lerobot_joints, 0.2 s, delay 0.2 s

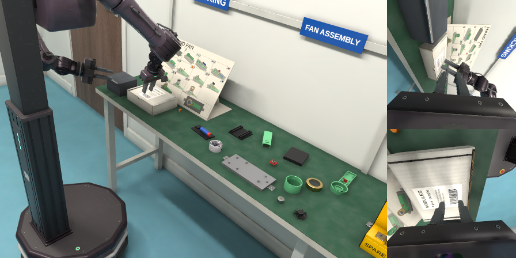R joints 42 20 -74 70 -56 -23 29, 443 5 85, 0 34 -94, -100 0 0, 30. L joints -6 50 -83 98 57 11 -48, 307 121 150, 86 -46 -23, 26 0 97, 20. Torso joints 890. Base. Camera -482 -1191 829, 62 58 -53, 72 -69 9
{"right_j1.pos": 42.5, "right_j2.pos": 20.1, "right_j3.pos": -73.5, "right_j4.pos": 70.5, "right_j5.pos": -56.0, "right_j6.pos": -23.0, "right_j7.pos": 29.0, "right_grip.pos": 28, "left_j1.pos": -6.4, "left_j2.pos": 49.6, "left_j3.pos": -82.7, "left_j4.pos": 97.9, "left_j5.pos": 56.6, "left_j6.pos": 11.4, "left_j7.pos": -48.5, "left_grip.pos": 18, "t1.pos": 890.3, "forward.pos": 0.0, "left.pos": 0.0, "turn_left.pos": 0.0}

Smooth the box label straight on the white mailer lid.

{"right_j1.pos": 44.4, "right_j2.pos": 25.9, "right_j3.pos": -69.8, "right_j4.pos": 79.6, "right_j5.pos": -63.3, "right_j6.pos": -23.2, "right_j7.pos": 34.1, "right_grip.pos": 64, "left_j1.pos": -6.4, "left_j2.pos": 49.4, "left_j3.pos": -82.7, "left_j4.pos": 97.8, "left_j5.pos": 56.7, "left_j6.pos": 11.4, "left_j7.pos": -48.8, "left_grip.pos": 57, "t1.pos": 890.3, "forward.pos": 0.0, "left.pos": -0.1, "turn_left.pos": 0.0}
